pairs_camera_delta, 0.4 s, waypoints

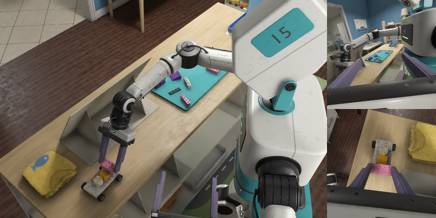R -198 202 1219, -26 88 41, -82 -42 39, 62. L 68 195 909, 15 -67 73, 99 11 -10, 128. Base. Camera 1099, 0 -68 -73

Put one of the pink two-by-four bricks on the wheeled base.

R: position x=+1 y=+12 z=+12 rotation rx=+0.0 ry=+0.0 rz=+0.1 grip=-10 | L: position x=+0 y=+0 z=+0 rotation rx=+0.0 ry=+0.1 rz=+0.1 | base forward=+0 left=+0 turn_left=+0.0
